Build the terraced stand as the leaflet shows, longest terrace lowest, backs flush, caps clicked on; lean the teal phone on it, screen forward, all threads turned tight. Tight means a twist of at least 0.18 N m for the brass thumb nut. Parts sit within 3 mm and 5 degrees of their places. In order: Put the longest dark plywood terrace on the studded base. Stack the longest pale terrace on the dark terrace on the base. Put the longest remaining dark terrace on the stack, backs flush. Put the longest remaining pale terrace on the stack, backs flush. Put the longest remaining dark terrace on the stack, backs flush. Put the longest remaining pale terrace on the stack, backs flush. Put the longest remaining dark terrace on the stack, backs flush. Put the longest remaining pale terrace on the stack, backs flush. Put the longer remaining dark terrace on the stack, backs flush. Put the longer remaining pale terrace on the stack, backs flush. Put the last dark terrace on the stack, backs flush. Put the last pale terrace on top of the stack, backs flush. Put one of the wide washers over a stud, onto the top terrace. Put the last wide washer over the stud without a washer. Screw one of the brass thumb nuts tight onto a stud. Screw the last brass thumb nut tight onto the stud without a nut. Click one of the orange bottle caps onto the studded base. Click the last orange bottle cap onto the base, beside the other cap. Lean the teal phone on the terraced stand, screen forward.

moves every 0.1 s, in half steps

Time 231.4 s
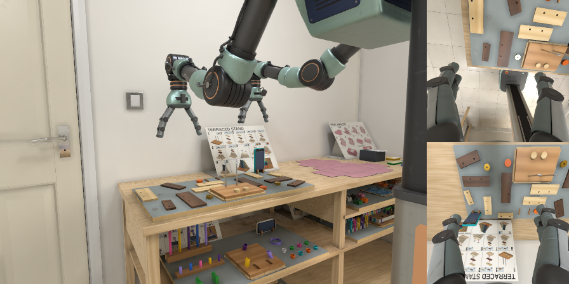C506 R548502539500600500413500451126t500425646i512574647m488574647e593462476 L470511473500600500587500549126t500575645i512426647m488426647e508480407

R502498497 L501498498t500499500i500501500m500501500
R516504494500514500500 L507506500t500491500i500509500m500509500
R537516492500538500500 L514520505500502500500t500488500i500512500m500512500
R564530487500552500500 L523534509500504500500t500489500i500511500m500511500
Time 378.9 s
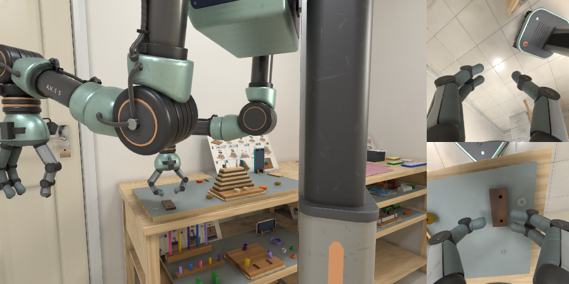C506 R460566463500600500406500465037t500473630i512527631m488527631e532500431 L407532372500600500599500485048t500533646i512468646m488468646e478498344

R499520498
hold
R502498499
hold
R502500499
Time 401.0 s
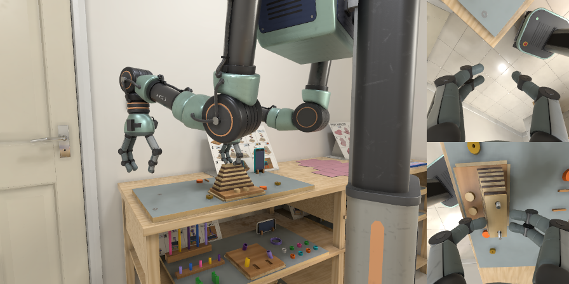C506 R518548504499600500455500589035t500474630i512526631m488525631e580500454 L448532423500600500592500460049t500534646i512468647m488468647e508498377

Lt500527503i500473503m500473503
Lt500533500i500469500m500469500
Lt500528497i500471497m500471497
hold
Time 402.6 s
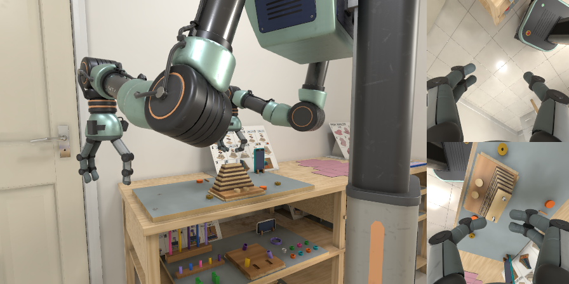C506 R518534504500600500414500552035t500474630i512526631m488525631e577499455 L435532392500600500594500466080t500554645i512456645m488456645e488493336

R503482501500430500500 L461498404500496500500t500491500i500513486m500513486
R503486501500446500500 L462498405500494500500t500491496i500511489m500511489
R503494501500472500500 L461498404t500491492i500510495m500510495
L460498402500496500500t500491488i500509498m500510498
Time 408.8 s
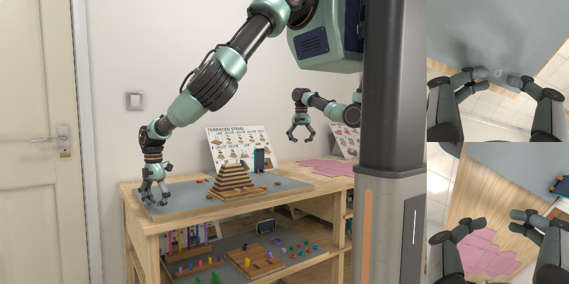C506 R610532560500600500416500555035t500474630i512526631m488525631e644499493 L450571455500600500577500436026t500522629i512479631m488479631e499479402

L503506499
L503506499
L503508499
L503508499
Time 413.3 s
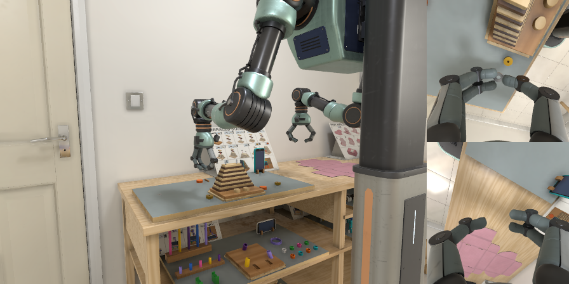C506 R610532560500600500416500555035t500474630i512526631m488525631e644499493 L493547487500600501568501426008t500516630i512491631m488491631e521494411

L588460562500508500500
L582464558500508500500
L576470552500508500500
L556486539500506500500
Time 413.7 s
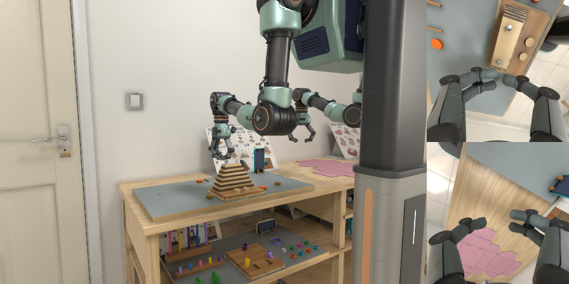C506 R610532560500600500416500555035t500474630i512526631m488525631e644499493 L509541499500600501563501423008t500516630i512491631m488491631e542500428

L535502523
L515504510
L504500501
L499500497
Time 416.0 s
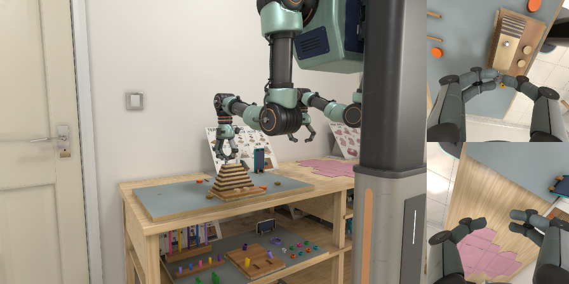C506 R610532560500600500416500555035t500474630i512526631m488525631e644499493 L512542501500600500563500422008t500515630i512491631m488490631e548500432

hold
L501502498
L501506498
L501508498
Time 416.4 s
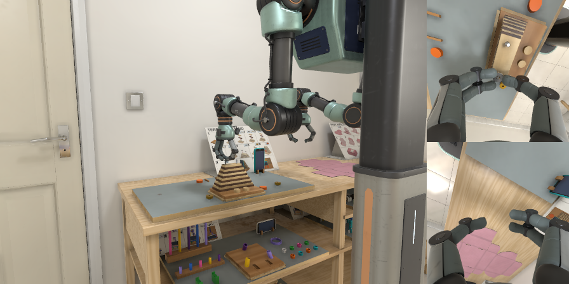C506 R610532560500600500416500555035t500474630i512526631m488525631e644499493 L512543501500600500563500422008t500515630i512491631m488490631e548500432

L501508498
L501498498
hold
hold
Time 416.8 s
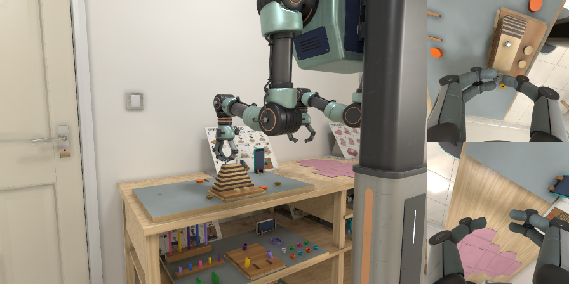C506 R610532560500600500416500555035t500474630i512526631m488525631e644499493 L512543501500600500563500422008t500515630i512491631m488490631e548500432

hold
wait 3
L501494498
L501492498
L501494498502500501500
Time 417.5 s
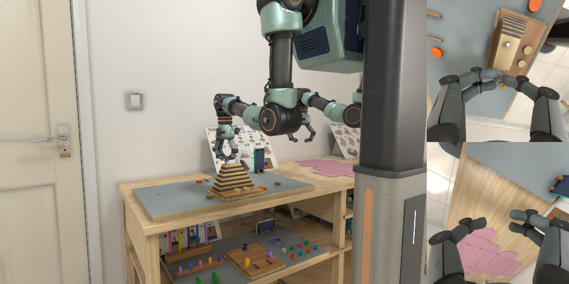C506 R610532560500600500416500555035t500474630i512526631m488525631e644499493 L512542501500600500563500422008t500515630i512491631m488490631e548500433

hold
L501498498
hold
L500502500
L501506498
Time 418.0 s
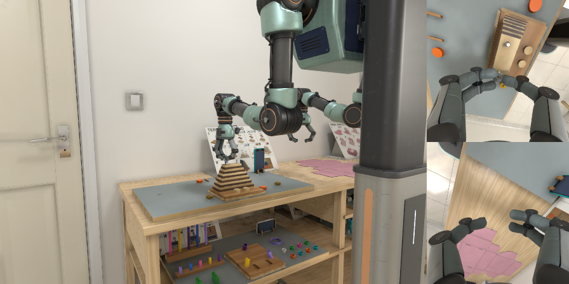C506 R610532560500600500416500555035t500474630i512526631m488525631e644499493 L512542502500600500563500422008t500515630i512491631m488490631e548500432

L501508498
L499508497
L501496498
hold
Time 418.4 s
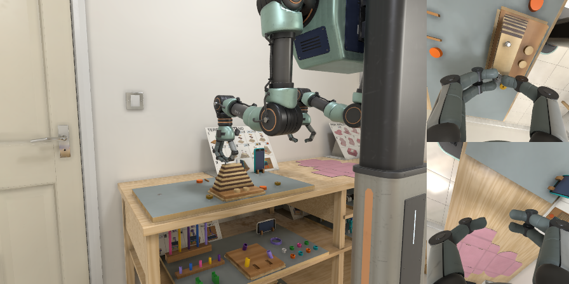C506 R610532560500600500416500555035t500474630i512526631m488525631e644499493 L512544501500600500563500422005t500514629i512492630m488491631e548500432

hold
hold
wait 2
Lt500498499
L501496498
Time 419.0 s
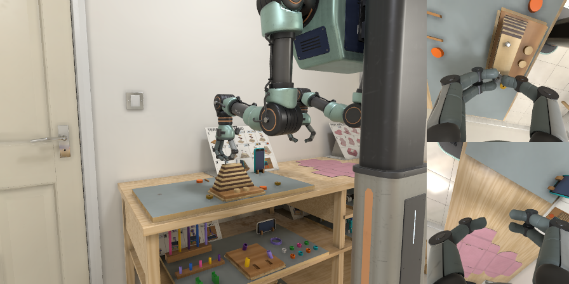C506 R610532560500600500416500555035t500474630i512526631m488525631e644499493 L512543502500600500563500422005t500514629i512493630m488491631e548500432

L501492498i500501500
hold
L502498497499502502500
hold
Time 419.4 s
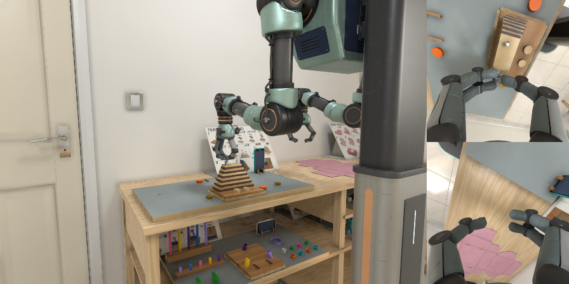C506 R610532560500600500416500555035t500474630i512526631m488525631e644499493 L512542501499600500562500422005t500514629i512493630m488491631e549500433

L503500499500500500500
L503504499
L501506498
L501508498
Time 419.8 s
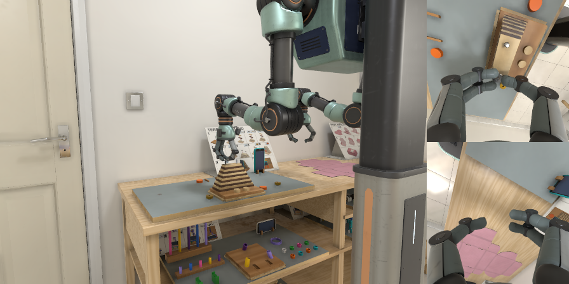C506 R610532560500600500416500555035t500474630i512526631m488525631e644499493 L512543501500600500562500422005t500514629i512493630m488491631e549500432

L501508498
L501498498
hold
hold
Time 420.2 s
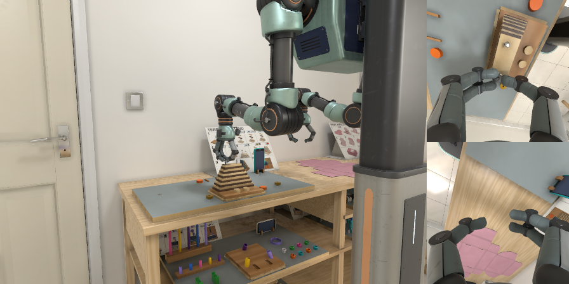C506 R610532560500600500416500555035t500474630i512526631m488525631e644499493 L512543501500600500562500422005t500514629i512493631m488491631e549500432

hold
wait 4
L501502498
hold
L501502498
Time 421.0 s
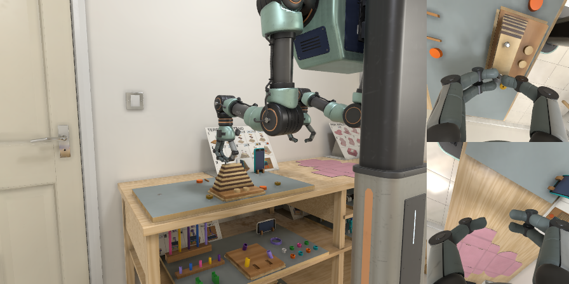C506 R610532560500600500416500555035t500474630i512526631m488525631e644499493 L512544501500600500562500422005t500514629i512493631m488491631e549500432

L501502498
L501504498
L501504498
L501502498
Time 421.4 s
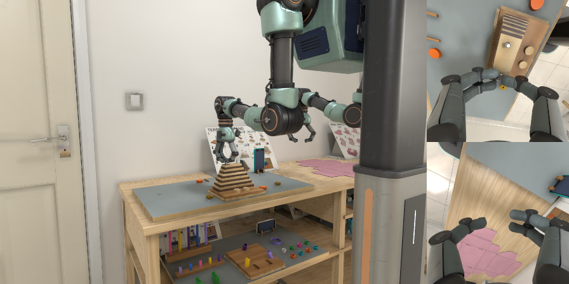C506 R610532560500600500416500555035t500474630i512526631m488525631e644499493 L512545501500600500562500422005t500514629i512493631m488491631e549500432

L501502498
L501504498
hold
L501502498
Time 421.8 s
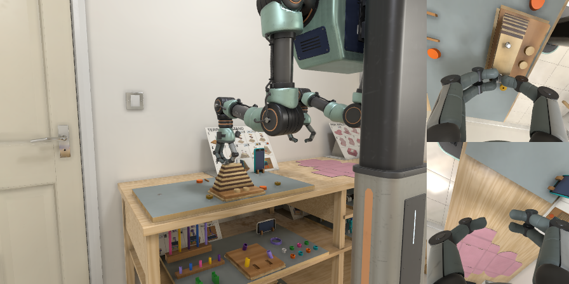C506 R610532560500600500416500555035t500474630i512526631m488525631e644499493 L512546501500600500562500422005t500514629i512493631m488491631e549500432

L501502498
L501504498
hold
L501502498
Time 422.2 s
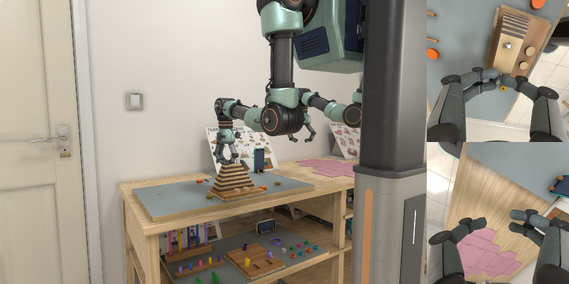C506 R610532560500600500416500555035t500474630i512526631m488525631e644499493 L512547501500600500562500422005t500514629i512493631m488491631e549500432

L501502498
L501504498
hold
Lt500497499i500501499
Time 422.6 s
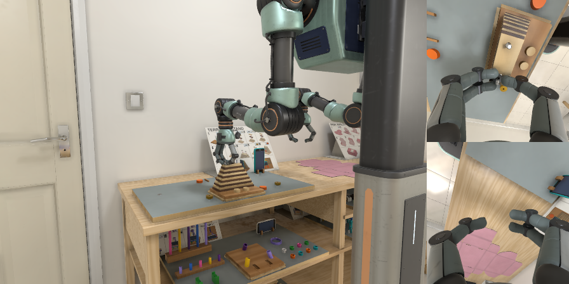C506 R610532560500600500416500555035t500474630i512526631m488525631e644499493 L512547501499600500562501422005t500514629i512493630m488491630e549500432

Lm500503499
L501500498
L501498498
hold
L503498499
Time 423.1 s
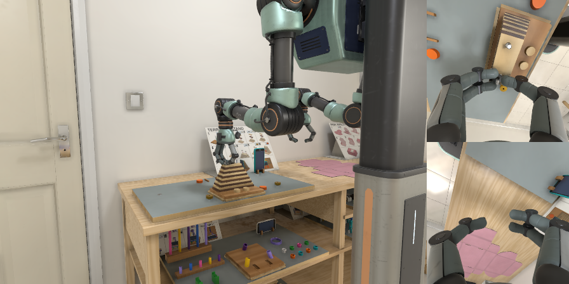C506 R610532560500600500416500555035t500474630i512526631m488525631e644499493 L512547501499600500562500422005t500514629i512493630m488491631e549500432

L504496498t500498499m500502499
L502498497
L501500498
L501502498
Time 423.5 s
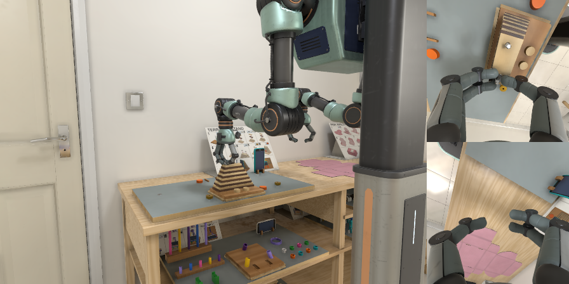C506 R610532560500600500416500555035t500474630i512526631m488525631e644499493 L512547501500600500562500422005t500513629i512492630m488491631e549500432

L501504498
hold
Lt500497499m500503499
L502500497
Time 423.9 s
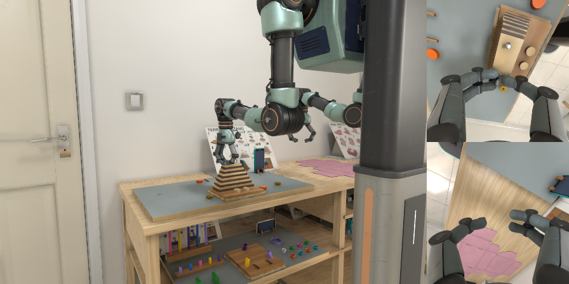C506 R610532560500600500416500555035t500474630i512526631m488525631e644499493 L512547501499600500562501422005t500513629i512493630m488491630e549500432

L499498497
L498498496
L498498499
L497496501
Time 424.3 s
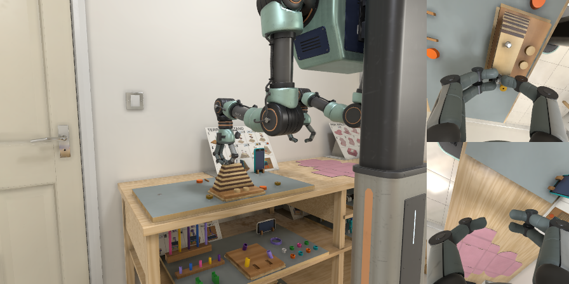C506 R610532560500600500416500555035t500474630i512526631m488525631e644499493 L512547501500600500562500422005t500513629i512492630m488491631e549500431

L499498502
L500500500
L500502500
L500504500
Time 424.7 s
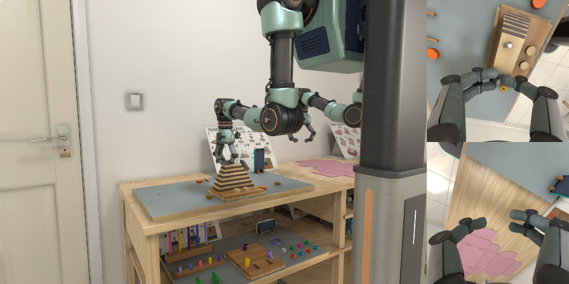C506 R610532560500600500416500555035t500474630i512526631m488525631e644499493 L512547501499600500562500422005t500513629i512492630m488491631e549500432

hold
L498502499
L500500500
L501498503
L502500501
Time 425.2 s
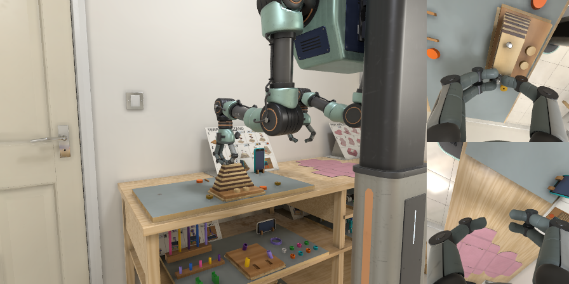C506 R610532560500600500416500555035t500474630i512526631m488525631e644499493 L512547502499600500562500422005t500513629i512493630m488491631e549500432

L501502498
hold
L501504498
hold
L503502499
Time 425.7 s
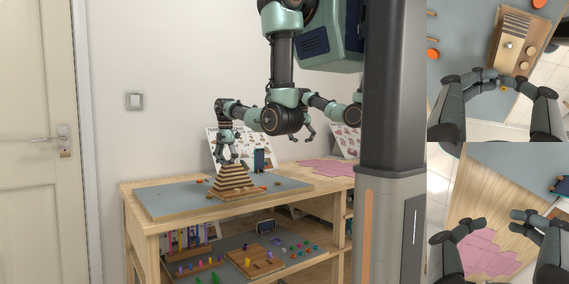C506 R610532560500600500416500555035t500474630i512526631m488525631e644499493 L512547501499600500562501422005t500513629i512493630m488491631e549500432

L506500502
hold
L506498499
hold
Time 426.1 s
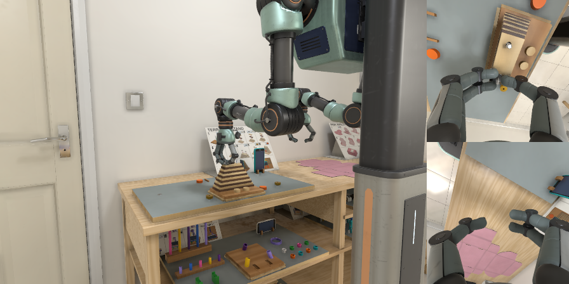C506 R610532560500600500416500555035t500474630i512526631m488525631e644499493 L512547501499600500562500422005t500513629i512492630m488491631e550500432

hold
L503500499
L501502498
hold
L504504498
L504502498
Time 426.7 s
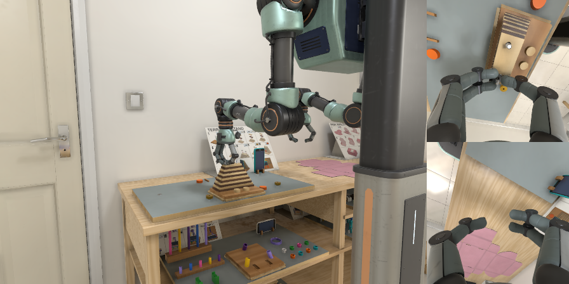C506 R610532560500600500416500555035t500474630i512526631m488525631e644499493 L512547501499600500562501422005t500513629i512492630m488491631e549500432

L505500496
L502500497
hold
L502502497
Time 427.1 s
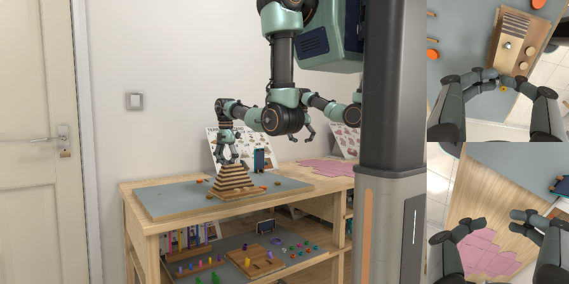C506 R610532560500600500416500555035t500474630i512526631m488525631e644499493 L512547501499600500562501422005t500513629i512492630m488490631e549500432

hold
L501504498
L502504497
L500500493
L499500494
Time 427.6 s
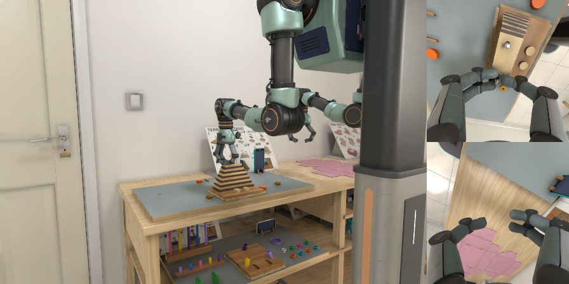C506 R610532560500600500416500555035t500474630i512526631m488525631e644499493 L512547501499600500562500422005t500513629i512492630m488490631e549500431

hold
L498498499
L497498498
L497496501
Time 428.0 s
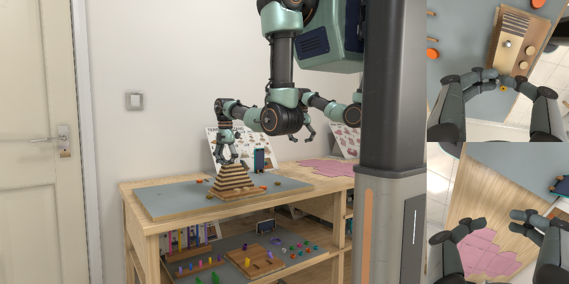C506 R610532560500600500416500555035t500474630i512526631m488525631e644499493 L512547501500600500562500422005t500513629i512492630m488490631e549500431

L499494502
L499496502
L500500500
L500502500
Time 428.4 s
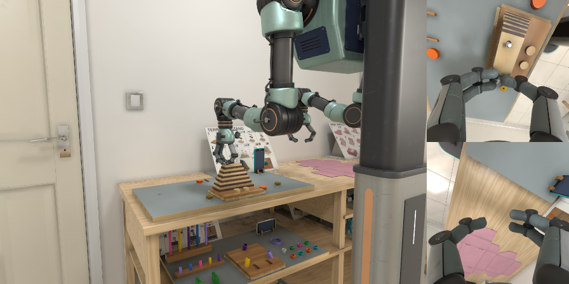C506 R610532560500600500416500555035t500474630i512526631m488525631e644499493 L512547501499600500562500422005t500513629i512492630m488491631e549500432

L500504500
hold
L498504499
hold
L501504498
hold
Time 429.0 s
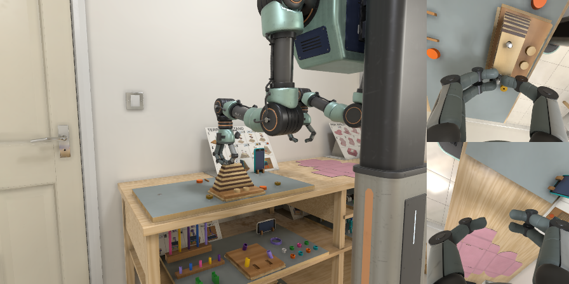C506 R610532560500600500416500555035t500474630i512526631m488525631e644499493 L512547502499600500562501422005t500513629i512493630m488491631e549500432

hold
hold
L501502498
L503500499
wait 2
L504502498
hold
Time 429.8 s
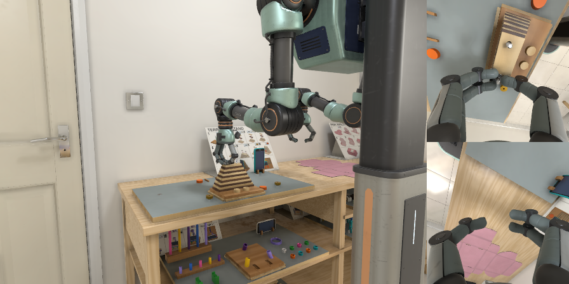C506 R610532560500600500416500555035t500474630i512526631m488525631e644499493 L512547502499600500562501422005t500513629i512493630m488491631e549500432

L502504497
L506502499
L507500497
hold
L504498498
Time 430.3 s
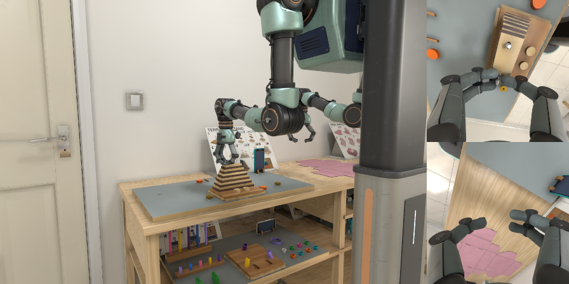C506 R610532560500600500416500555035t500474630i512526631m488525631e644499493 L512547501499600500562501422005t500513629i512492630m488491631e550500432

L505498496
L502498497
L501496498
L504496498
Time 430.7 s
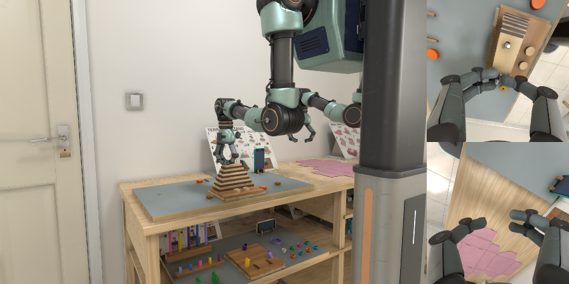C506 R610532560500600500416500555035t500474630i512526631m488525631e644499493 L512547501500600500562500422005t500513629i512492630m488490631e549500432

L504498498
L503502499
hold
L501502498
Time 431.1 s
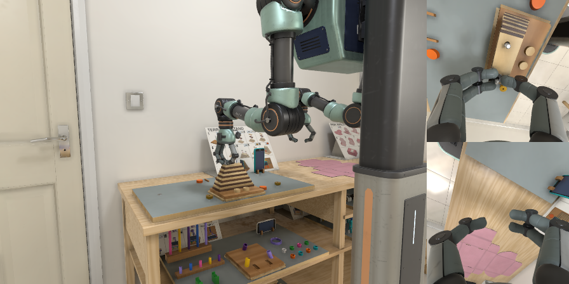C506 R610532560500600500416500555035t500474630i512526631m488525631e644499493 L513547501499600500562500422005t500513629i512492630m488490631e550500432

L501504498
hold
L500502500
L500500500
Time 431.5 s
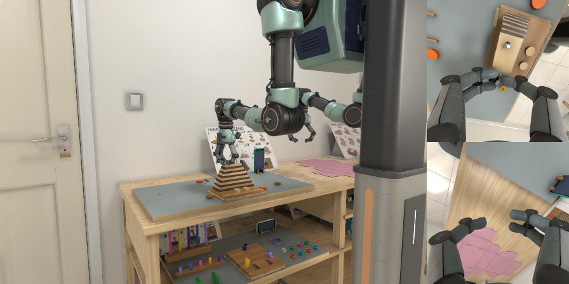C506 R610532560500600500416500555035t500474630i512526631m488525631e644499493 L512547501499600500562500422005t500513629i512492630m488490631e549500432

L499498497
hold
L498496499
hold
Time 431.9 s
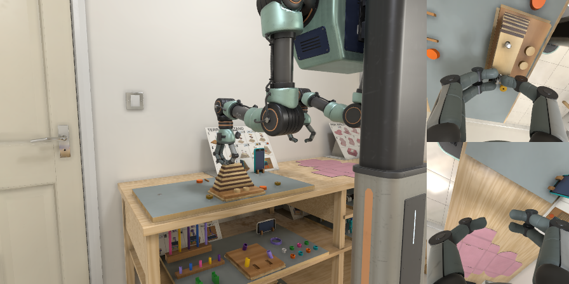C506 R610532560500600500416500555035t500474630i512526631m488525631e644499493 L512547501500600500562500422005t500513629i512492630m488490631e549500432

L500498500
L501502498
L501504498
hold
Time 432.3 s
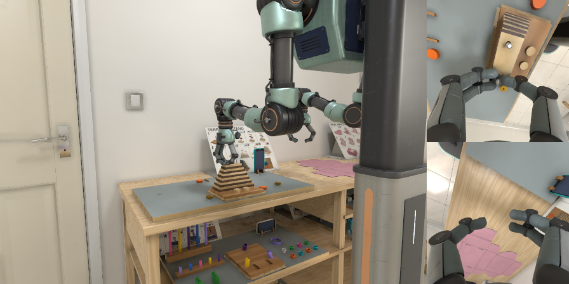C506 R610532560500600500416500555035t500474630i512526631m488525631e644499493 L512547502499600500562500422005t500513629i512492630m488490631e549500432

L501504498
L499504497
L501500496
L502500497
L501500498
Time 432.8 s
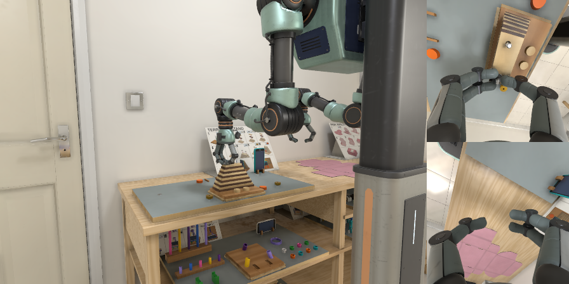C506 R610532560500600500416500555035t500474630i512526631m488525631e644499493 L512547501499600500562500422005t500513629i512492630m488490631e549500432

L501496498
hold
hold
L503496499
hold
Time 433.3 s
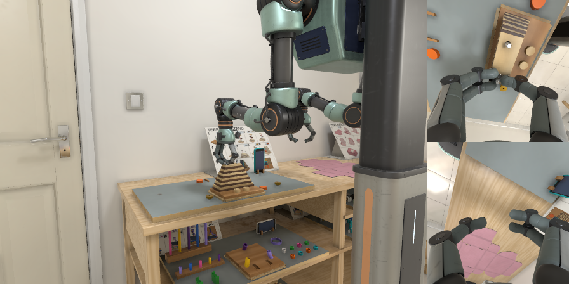C506 R610532560500600500416500555035t500474630i512526631m488525631e644499493 L512547501500600500562500422005t500513629i512492630m488490631e549500432

L501500498
L501502498
L501504498
hold
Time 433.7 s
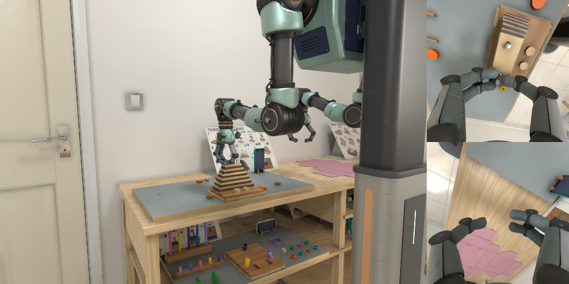C506 R610532560500600500416500555035t500474630i512526631m488525631e644499493 L512547501499600500562500422005t500513629i512492630m488490631e549500432

L501504498
hold
L501502498
L501500498
hold
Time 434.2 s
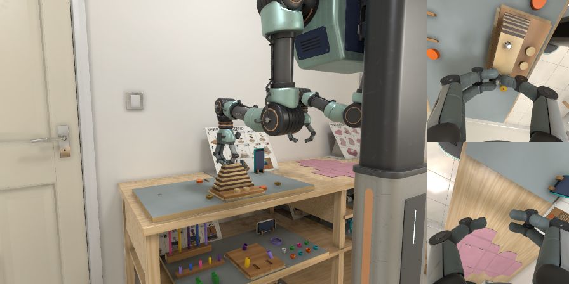C506 R610532560500600500416500555035t500474630i512526631m488525631e644499493 L512547502499600500562500422005t500513629i512492630m488490631e549500432

L502498497
L502496497
hold
L499496497
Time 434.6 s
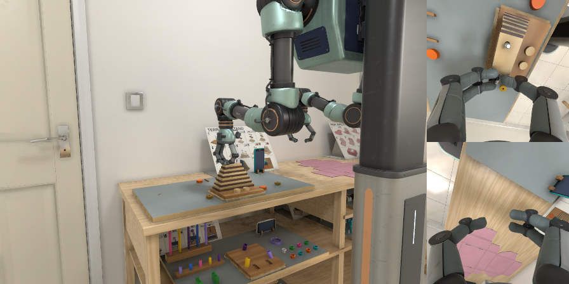C506 R610532560500600500416500555035t500474630i512526631m488525631e644499493 L513547501500600500562500422005t500513629i512492630m488490631e549500432

hold
hold
L501502498
hold
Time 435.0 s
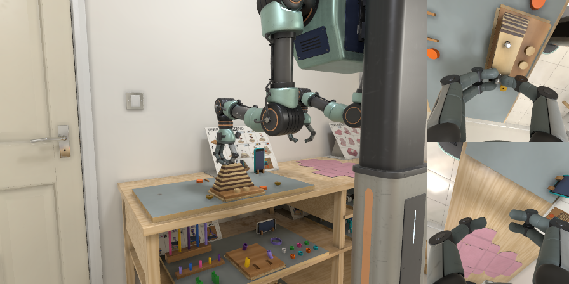C506 R610532560500600500416500555035t500474630i512526631m488525631e644499493 L512547501500600500562500422005t500513629i512492630m488490631e549500431

L501504498
hold
L501504498
hold
L502500497
hold
